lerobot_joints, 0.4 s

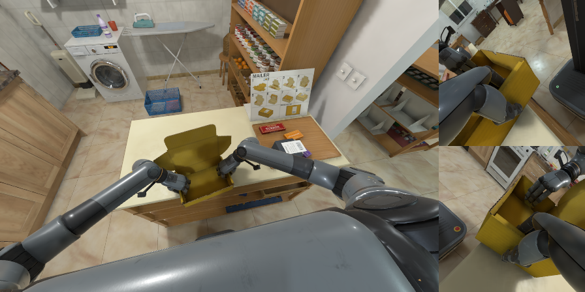R joints 19 47 -51 102 78 -57 -64, 418 -118 869, 1 1 -100, -15 99 0, 4, tips 19 36 125, 24 56 124, 6 57 124, -14 62 121. L joints 17 49 -51 107 78 -60 -68, 383 119 875, 1 -1 -100, 27 96 0, 2, tips 23 -38 123, 25 -61 125, 6 -52 125, -14 -64 123. Torso joints 836. Base. Head -12 55. Camera 118 -15 1580, 56 -12 -82, -21 -98 0
{"right_j1.pos": 19.2, "right_j2.pos": 47.1, "right_j3.pos": -50.5, "right_j4.pos": 102.1, "right_j5.pos": 78.3, "right_j6.pos": -56.9, "right_j7.pos": -63.7, "right_grip.pos": 4, "right_thumb_x.pos": 19.3, "right_thumb_y.pos": 36.0, "right_thumb_z.pos": 125.4, "right_index_x.pos": 24.4, "right_index_y.pos": 56.5, "right_index_z.pos": 123.8, "right_middle_x.pos": 5.6, "right_middle_y.pos": 56.8, "right_middle_z.pos": 124.0, "right_ring_x.pos": -13.9, "right_ring_y.pos": 61.8, "right_ring_z.pos": 120.9, "left_j1.pos": 16.6, "left_j2.pos": 49.3, "left_j3.pos": -50.5, "left_j4.pos": 107.5, "left_j5.pos": 78.4, "left_j6.pos": -60.2, "left_j7.pos": -67.8, "left_grip.pos": 2, "left_thumb_x.pos": 23.3, "left_thumb_y.pos": -38.4, "left_thumb_z.pos": 122.6, "left_index_x.pos": 24.8, "left_index_y.pos": -61.0, "left_index_z.pos": 125.1, "left_middle_x.pos": 5.6, "left_middle_y.pos": -52.4, "left_middle_z.pos": 124.7, "left_ring_x.pos": -14.1, "left_ring_y.pos": -64.3, "left_ring_z.pos": 122.5, "t1.pos": 835.6, "forward.pos": 0.0, "left.pos": 0.0, "turn_left.pos": 0.0, "pan.pos": -12.0, "tilt.pos": 54.9}

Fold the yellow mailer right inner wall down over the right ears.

{"right_j1.pos": 19.2, "right_j2.pos": 47.3, "right_j3.pos": -50.4, "right_j4.pos": 102.2, "right_j5.pos": 78.4, "right_j6.pos": -57.2, "right_j7.pos": -63.4, "right_grip.pos": 0, "right_thumb_x.pos": 22.1, "right_thumb_y.pos": 54.5, "right_thumb_z.pos": 118.6, "right_index_x.pos": 23.4, "right_index_y.pos": 49.4, "right_index_z.pos": 121.3, "right_middle_x.pos": 5.6, "right_middle_y.pos": 51.3, "right_middle_z.pos": 121.1, "right_ring_x.pos": -14.1, "right_ring_y.pos": 61.7, "right_ring_z.pos": 120.9, "left_j1.pos": 16.7, "left_j2.pos": 49.0, "left_j3.pos": -50.8, "left_j4.pos": 106.8, "left_j5.pos": 78.3, "left_j6.pos": -60.2, "left_j7.pos": -68.1, "left_grip.pos": 0, "left_thumb_x.pos": 21.9, "left_thumb_y.pos": -57.2, "left_thumb_z.pos": 115.5, "left_index_x.pos": 23.8, "left_index_y.pos": -50.2, "left_index_z.pos": 121.5, "left_middle_x.pos": 5.6, "left_middle_y.pos": -42.5, "left_middle_z.pos": 119.6, "left_ring_x.pos": -13.8, "left_ring_y.pos": -64.2, "left_ring_z.pos": 122.6, "t1.pos": 835.0, "forward.pos": 0.0, "left.pos": 0.0, "turn_left.pos": 0.0, "pan.pos": -12.1, "tilt.pos": 54.8}
